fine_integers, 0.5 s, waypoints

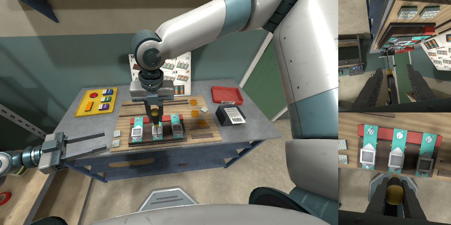R 417 16 212, 1 3 -100, -1 -100 -3, 29. L 373 238 156, 33 -91 -26, 94 34 0, 54. Base. Camera 130 -7 574, 65 -7 -75, -11 -99 0
41733,1568,21169,-31155,224,-104,2889,37317,23824,15556,10987,15771,-8466,5432,0,0,0

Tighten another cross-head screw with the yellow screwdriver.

41733,1568,21369,-30970,3297,-95,2046,37358,23846,15545,10981,15774,-8468,5432,27,-25,2
